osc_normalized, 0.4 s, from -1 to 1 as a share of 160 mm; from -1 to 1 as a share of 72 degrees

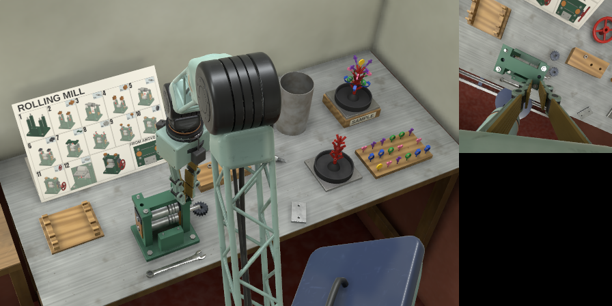R -78 -569 183, 0 0 -100, -96 -26 0, 21. Base. Camera 411 469 1611, -34 -58 -74, -88 47 4

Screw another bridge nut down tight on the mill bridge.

[0.000, 0.000, 0.000, 0.000, 0.000, 0.481, 0.76, 0.000, 0.000, 0.000]
